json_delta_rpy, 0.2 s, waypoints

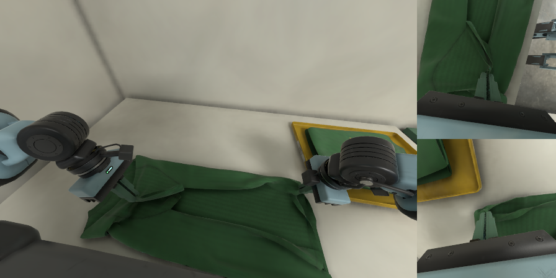R 445 -252 40, 20 0 -98, -98 0 -20, 2. L 330 235 87, -9 -33 -94, -100 1 9, 4. Base. Head 9 46. Camera 212 12 456, 69 11 -72, 15 -99 0

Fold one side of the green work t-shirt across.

{"right": {"position": {"x": 0.0, "y": 0.0, "z": -2.0}, "grip": 0.03}, "left": {"position": {"x": -7.0, "y": -0.1, "z": -14.0}, "rotation": {"roll": -0.1, "pitch": 0.5, "yaw": 0.0}, "grip": 0.04}, "base": {"forward": -0.2, "left": 0.0, "turn_left": 0.0}}
